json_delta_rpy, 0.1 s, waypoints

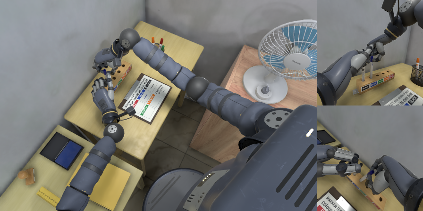R 688 -113 129, -5 14 -99, 83 55 4, 1, tips 19 36 107, 18 60 108, 6 45 63, -10 43 56, -22 42 51. L 619 -90 128, 47 -70 -54, -83 -13 -54, 0, tips 64 -96 79, 23 -69 99, 5 -72 105, -13 -67 100, -30 -59 85. Base. Camera 192 112 869, 28 -34 -90, -72 -70 4

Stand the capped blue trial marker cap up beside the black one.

{"right": {"position": {"x": -0.5, "y": 0.7, "z": -15.8}, "rotation": {"roll": 0.0, "pitch": -0.1, "yaw": 0.0}, "grip": 0.00, "thumb": {"thumb_x": 3.9, "thumb_y": 28.2, "thumb_z": -24.2}, "index": {"index_x": 8.1, "index_y": -30.4, "index_z": -26.5}, "ring": {"ring_x": -0.1, "ring_y": 0.3, "ring_z": -0.1}, "little": {"little_x": 0.7, "little_y": -0.8, "little_z": 0.6}}, "left": {"position": {"x": 0.3, "y": 0.3, "z": 0.2}, "thumb": {"thumb_x": 0.6, "thumb_y": 0.1, "thumb_z": 0.3}, "index": {"index_x": 0.0, "index_y": 0.1, "index_z": -0.1}, "middle": {"middle_x": 0.0, "middle_y": 0.1, "middle_z": -0.1}, "ring": {"ring_x": 0.7, "ring_y": -0.4, "ring_z": 0.1}, "little": {"little_x": 0.0, "little_y": 0.4, "little_z": 0.2}}}
